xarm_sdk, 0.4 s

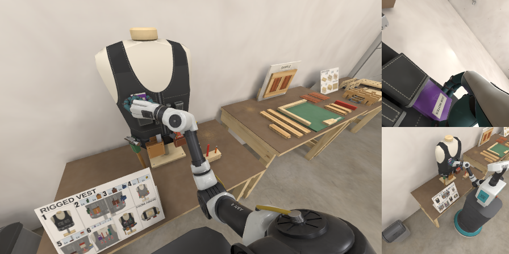R 600 -45 552, 99 2 14, -2 100 -2, 53, tips 16 8 124, 24 75 125, 7 75 125, -10 43 56, -22 42 51. Base. Head -25 39. Camera 74 -39 802, 70 -33 -64, -42 -91 0
arm.set_servo_cartesian([600.0, -45.1, 552.1, -6.0, 81.7, -5.1])
arm.set_gripper_position(465)
arm.move_thumb(16.0, 7.5, 124.5)
arm.move_index(23.8, 75.4, 125.2)
arm.move_middle(6.5, 74.8, 125.1)
arm.move_ring(-10.0, 42.5, 56.1)
arm.move_little(-21.8, 41.5, 51.1)
base.move(0.0, 0.0, 0.0)
head.move(-25.1, 38.9)

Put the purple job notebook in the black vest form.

arm.set_servo_cartesian([599.8, -44.4, 540.7, -5.9, 81.7, -5.0])
arm.set_gripper_position(333)
arm.move_thumb(17.5, 30.9, 122.3)
arm.move_index(22.6, 63.5, 123.2)
arm.move_middle(5.7, 64.1, 122.2)
arm.move_ring(-10.1, 42.8, 56.0)
arm.move_little(-21.4, 41.6, 51.0)
base.move(0.0, 0.1, 0.0)
head.move(-25.2, 38.9)
